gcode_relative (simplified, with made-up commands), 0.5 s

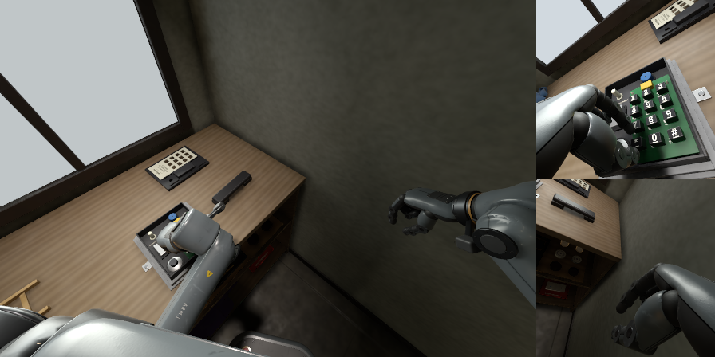R 439 -249 194, 0 0 -100, 82 57 0, 7, tips 17 30 124, 25 63 125, 6 44 75, -13 40 67. L 329 296 67, 0 -1 -100, -19 -98 1, 8, tips 16 -30 124, 25 -64 126, 6 -44 71, -13 -41 63. Base. Head 11 48. Camera 127 15 642, 65 13 -75, 20 -98 0

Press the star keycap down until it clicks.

T1 G91 G1 X-0.3 Y-0.5 Z-0.1 A0.0 B0.0 C0.0 S7.6
T2 G91 G1 X-5.6 Y-13.2 Z-2.9 A0.5 B0.1 C0.0 S7.5
T2 M100 (middle) 0.0 0.2 1.4
T2 M100 (ring) 0.1 0.2 1.3
